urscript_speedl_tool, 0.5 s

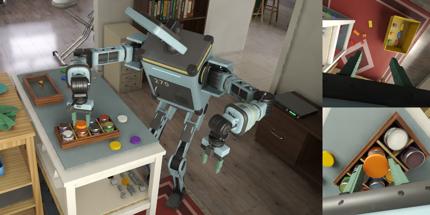R -292 962 1330, 1 100 -1, -100 1 10, 52. L 300 955 1089, 0 100 1, 68 1 -74, 62. Base. Camera 1072, 5 53 84, 100 -9 0

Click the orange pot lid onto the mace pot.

speedl(in_tool([-0.005, -0.001, 0.019, 0.00, 0.00, 0.00]), a=5) # right
rq_move(156) # right
speedl(in_tool([0.000, 0.000, 0.000, 0.00, 0.00, 0.00]), a=5) # left
rq_move(111) # left
set_base([0.000, 0.000, 0.000])
